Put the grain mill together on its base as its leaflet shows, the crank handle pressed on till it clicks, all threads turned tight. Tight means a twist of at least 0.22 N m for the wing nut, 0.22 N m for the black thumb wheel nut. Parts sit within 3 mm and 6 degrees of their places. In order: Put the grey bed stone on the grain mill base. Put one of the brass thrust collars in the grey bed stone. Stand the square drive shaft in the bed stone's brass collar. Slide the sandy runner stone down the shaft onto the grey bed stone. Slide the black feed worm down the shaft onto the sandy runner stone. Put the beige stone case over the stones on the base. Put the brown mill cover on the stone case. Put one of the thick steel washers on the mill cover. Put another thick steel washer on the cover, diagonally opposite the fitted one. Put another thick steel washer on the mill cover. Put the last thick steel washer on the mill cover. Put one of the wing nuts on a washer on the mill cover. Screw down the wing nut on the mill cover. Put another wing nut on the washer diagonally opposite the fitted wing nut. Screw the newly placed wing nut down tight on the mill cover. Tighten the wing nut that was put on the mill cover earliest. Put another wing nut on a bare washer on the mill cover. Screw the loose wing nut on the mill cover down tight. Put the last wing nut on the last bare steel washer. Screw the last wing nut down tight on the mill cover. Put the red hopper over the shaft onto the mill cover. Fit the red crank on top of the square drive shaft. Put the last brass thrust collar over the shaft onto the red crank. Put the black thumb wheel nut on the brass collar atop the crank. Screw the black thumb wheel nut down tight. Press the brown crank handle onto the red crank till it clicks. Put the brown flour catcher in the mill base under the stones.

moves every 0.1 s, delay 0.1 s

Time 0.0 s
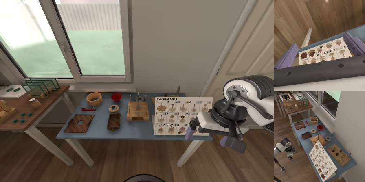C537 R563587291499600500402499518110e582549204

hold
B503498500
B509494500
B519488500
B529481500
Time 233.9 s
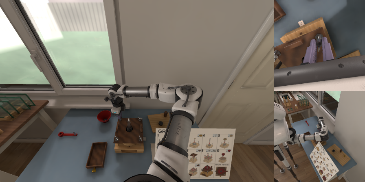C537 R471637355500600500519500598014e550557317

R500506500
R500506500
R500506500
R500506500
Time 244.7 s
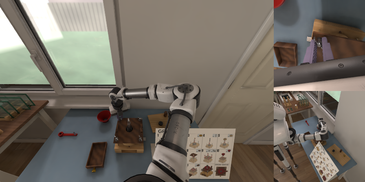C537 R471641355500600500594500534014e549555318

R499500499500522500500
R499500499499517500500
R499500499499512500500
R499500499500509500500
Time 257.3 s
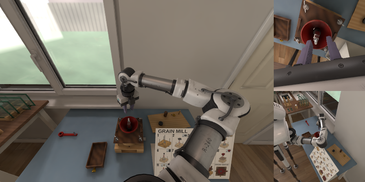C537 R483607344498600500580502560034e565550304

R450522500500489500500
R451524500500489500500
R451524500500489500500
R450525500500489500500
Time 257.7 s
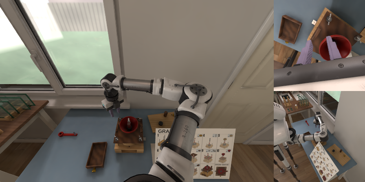C537 R462617343499600499569501572034e549554317

R451525500500489500500
R451525500501489501500
R451524500501490501500
R451524500501490500500
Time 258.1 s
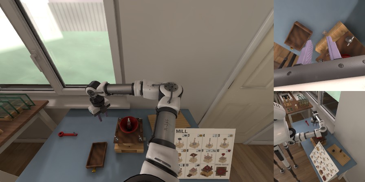C537 R441627343499600499557501582034e531560327

R451524500500489500500
R451525500500489500500
R451525501501489501500
R451525501501489501500
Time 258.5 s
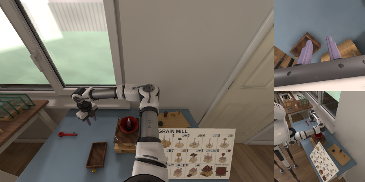C537 R421638343499600499543501590034e510567332

R451524500501489500500
R451524500501490500500
R451524500500490501500
R451525501500489501500
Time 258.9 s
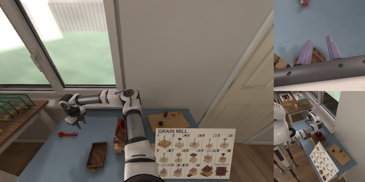C537 R400648343499600500529500596034e489574331

R451525501501489500500
R450524501501489500500
R451524501501489501500
R452524501501490501500
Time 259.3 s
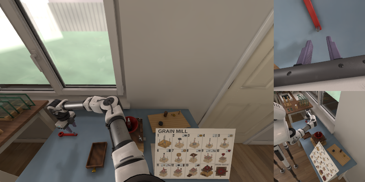C537 R379658344499600500513500599034e466582324

R455523501501490501500
R464517500500492501500
R477511501500495501500
R489505502
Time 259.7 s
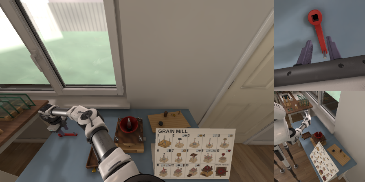C537 R364665344499600500501500600034e447589311

R496502502501499500500
R499500501
hold
R500501500
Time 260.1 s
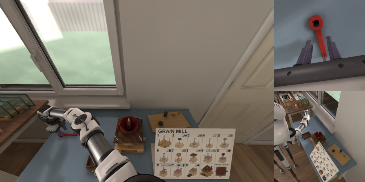C537 R362665344499600501500499600034e445590309

R500507500
R500514500
R500519499
R501521500
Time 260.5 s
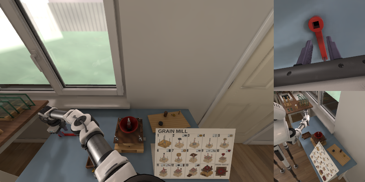C537 R362670344499600501500499600034e444592307

R501517500
R500512500
R499505500
R500502500
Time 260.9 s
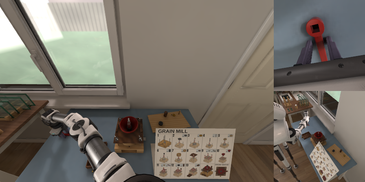C537 R362675344499600501500499600034e442595305

hold
R500500500500500500466
R500500500
hold
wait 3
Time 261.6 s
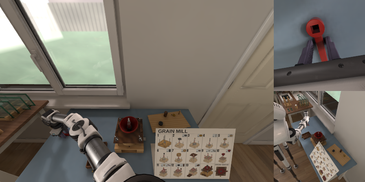C537 R362675344499600501500499600018e442595305

hold
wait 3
R500490500
R502479500
R509465500
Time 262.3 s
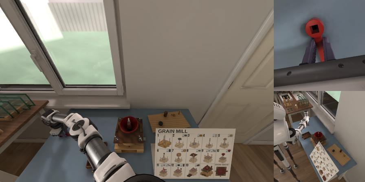C537 R363673344499600502500498600018e444593307

R519458499
R533460499
R543467498
R549472497
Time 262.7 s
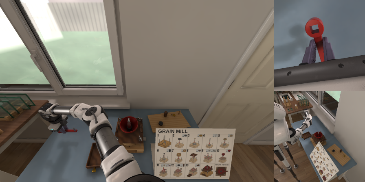C537 R373658343499600502500498600018e463582322

R550473497
R550474497
R549474497
R549474497e551485510
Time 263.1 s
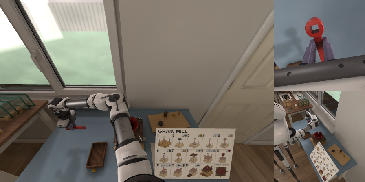C537 R394648342499600501500499600018e486574330

R549473497
R549474497
R550475497
R550474498
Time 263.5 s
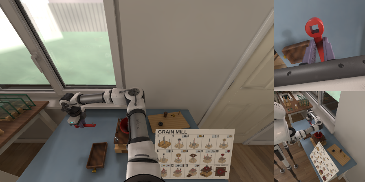C537 R414639341499600501500499600018e507568332

R549473497
R549473497
R549474498
R549474498
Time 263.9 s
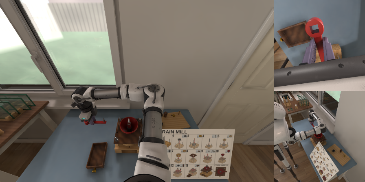C537 R435628339500600500500500600018e528562328

R549474497500499500500
R549473497
R549473497
R549474498
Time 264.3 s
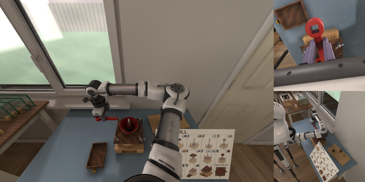C537 R456617338499600501500499600018e547556319

R549474498
R549473498
R549474498
R550477498
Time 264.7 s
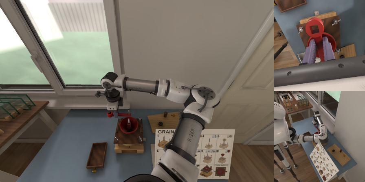C537 R476607337499600500500500600018e564553306

R550483497e532505465
R542504498e527513471
R531524499
R517529500
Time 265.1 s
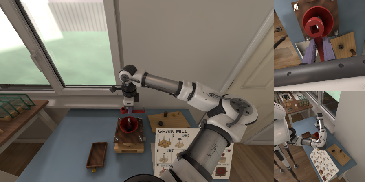C537 R494603337499600500500500600018e576556294

R506523500
R501512500
R500504500
hold
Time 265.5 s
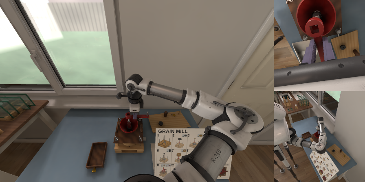C537 R498611336500600500500500600018e577559293

hold
R499505500
R499510500
R499514500
R500515500
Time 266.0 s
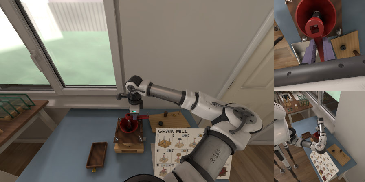C537 R497614336500600500500500600018e577561293

R500514500
R500511499
R500506500
hold
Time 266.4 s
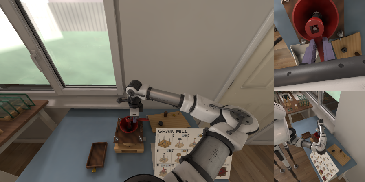C537 R497620336500600500500500600018e578563293

hold
hold
R500501500
R500503500
R500505500
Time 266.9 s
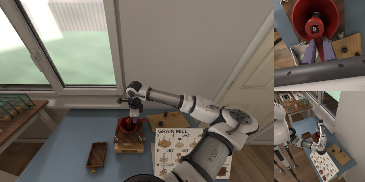C537 R497621336500600500500500600018e578563293

R500506500
R500505500
R500505500
R500505500
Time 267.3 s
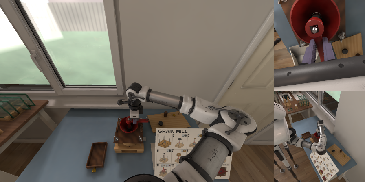C537 R497623336500600500500500600018e578564294

R500506499
R500506499
R501505500
R500505500499500501500
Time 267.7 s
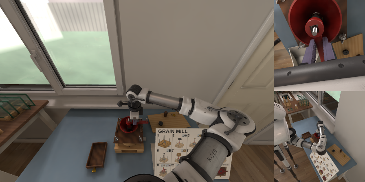C537 R498626336500600500500500600018e578566294

R500504500
R500502500500500500500
hold
hold
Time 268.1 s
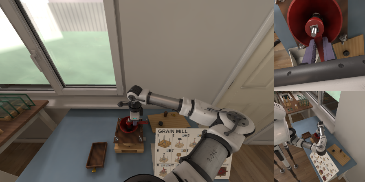C537 R497627336499600500500500600018e578566294

R500501500500500499510
R500501500500500500509
hold
hold
hold
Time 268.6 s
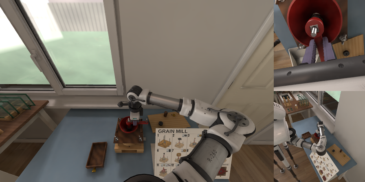C537 R497627336498600500500500600018e578567293

hold
hold
hold
hold
hold
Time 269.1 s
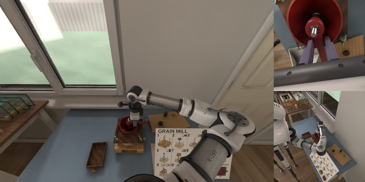C537 R497627336499600500500500600027e578567293

hold
hold
R500489500
R501477500
R503462501
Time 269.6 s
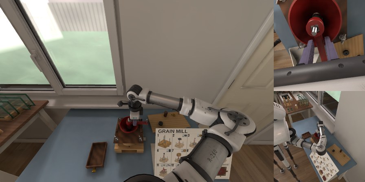C537 R498622336499600500500500600027e578564293

R507455504500501500514
R520464512499503499500
R533482521499505499500
R541503525500506500500
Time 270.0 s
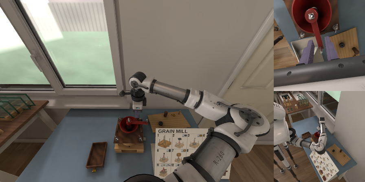C537 R505608341500600499504501600027e579558289

R543519526500506500500
R543527526500506500500
R542528526500506500500
R542529525501506499500
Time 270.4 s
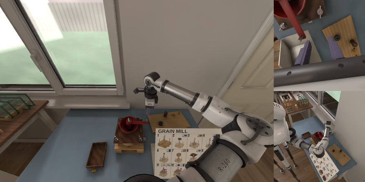C537 R523618352499600499512501599041e583564285

R543528525501506499500
R542528525500506500500e503518498
R542528526500506500500e501518501
R542529526501506499500e500516502
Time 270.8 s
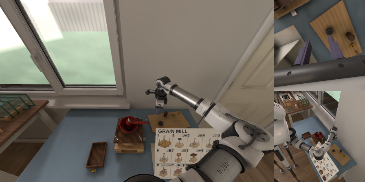C537 R541629363499600499521501598041e585571284

R542528526501506499500
R541528525501506499500
R542528526501506499500
R542528526500506500500
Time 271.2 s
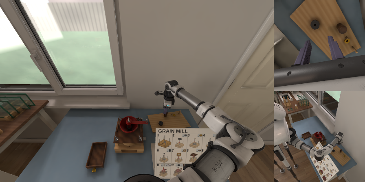C537 R559641374500600500530500596041e583577287

R542528526500505500500
R541528526501505499500
R541528526501506499500
R539529525501506499500
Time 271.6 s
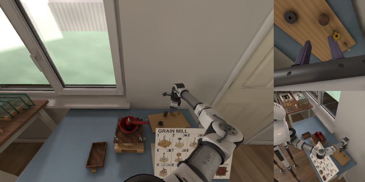C537 R577652385500600500537499593041e578583295

R536529523501505499500
R523526516501503499500
R510522508
R503513503
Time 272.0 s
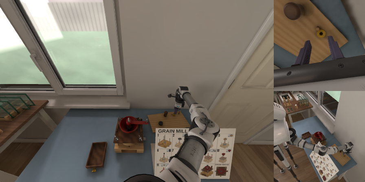C537 R587662392501600501542499591041e570589303

hold
hold
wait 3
R499500501
hold
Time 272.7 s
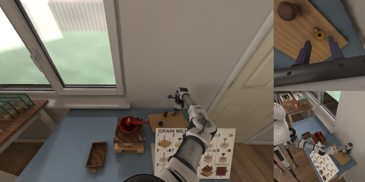C537 R588663392501600502542498591041e569590304

hold
hold
hold
Re500493501
R499499501e499486503
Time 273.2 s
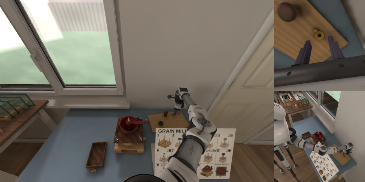C537 R587664392501600502542498591041e569589304

Re498482504
Re497481506
Re496481507
R500500500e496485506
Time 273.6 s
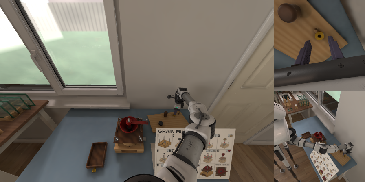C537 R587664393501600501542498591041e568582306

R499500500e495485507
Re492485507
Re491485508
Re491487507
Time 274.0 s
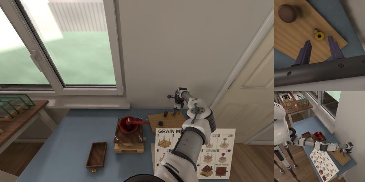C537 R587664393501600501542498591041e567578308

Re492487508
Re491486508
Re491486508
Re491486508
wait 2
R500507500
R501514500500500501500
R501519500
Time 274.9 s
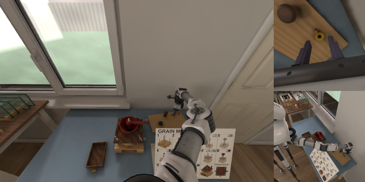C537 R587667393501600501542498591041e566580308

R501520500
R501517500
R500512500
hold
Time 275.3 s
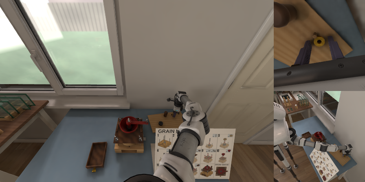C537 R588673393500600501542498591041e564585309

hold
hold
R500500500500500500460
hold
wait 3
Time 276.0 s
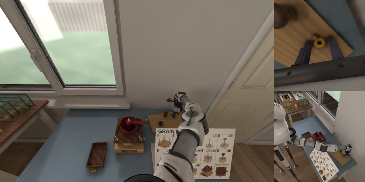C537 R588674393501600501542498591035e564586309

hold
hold
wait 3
R500490500
R500479500
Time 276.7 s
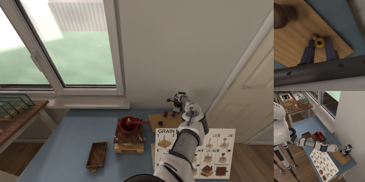C537 R588674392500600501542499591023e565585309

R500464499
R497454498
R490449494
R481452490
